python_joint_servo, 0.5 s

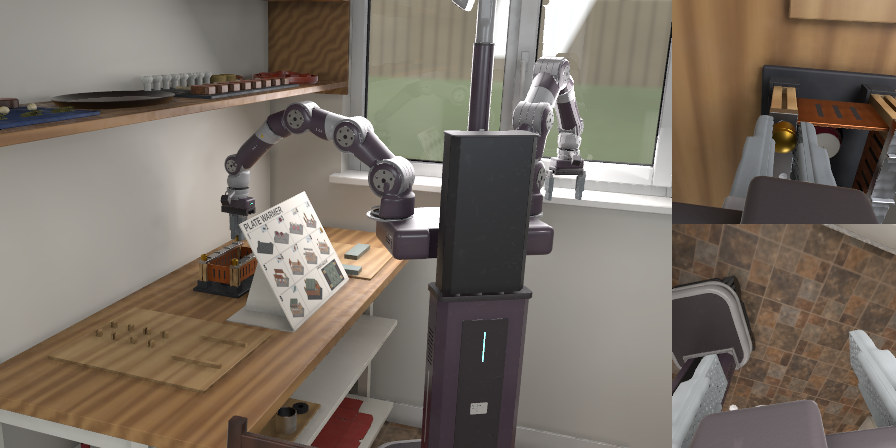R joints 47 13 16 107 0 44 -47, 304 -451 235, 0 0 -100, 0 -100 0, 94. L joints 53 48 17 67 0 47 -91, 363 591 115, 0 1 -100, -62 -79 -1, 18. Torso joints 731. Base. Camera -1746 669 717, 95 -17 -26, -17 -98 2
right.servo_j([0.824, 0.233, 0.279, 1.861, 0.000, 0.769, -0.824])
right.gripper.move(0.094)
left.servo_j([0.925, 0.842, 0.291, 1.173, -0.005, 0.828, -1.587])
left.gripper.move(0.018)
torso.move(0.731)
base.move(0.000, 0.000, 0.000)

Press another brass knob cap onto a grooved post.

left.servo_j([0.925, 0.859, 0.295, 1.165, -0.005, 0.815, -1.587])
left.gripper.move(0.000)
